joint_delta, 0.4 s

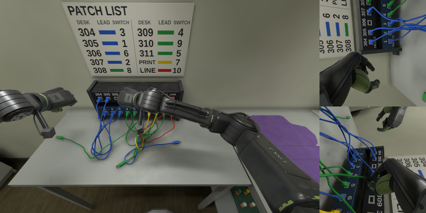R joints 72 10 -74 96 30 -55 -3, 546 143 982, 72 5 -70, 13 97 20, 0, tips 14 40 123, 16 55 125, 6 44 69, -10 40 60, -21 39 55. L joints 123 85 -120 122 50 -52 -2, 492 412 1005, 44 55 -71, -78 62 -1, 16, tips 15 -25 124, 15 -69 125, 6 -43 74, -10 -40 66, -22 -39 59. Torso joints 376. Base. Head 0 42. Camera 106 3 1352, 75 0 -67, 0 -100 0

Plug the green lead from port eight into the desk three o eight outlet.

R503498501484506509493501t504524489i505475488m500500495r500501497l500501497 L499498500499500501501499t500500500i500500500m500500500r500500500l500500500 B500500500
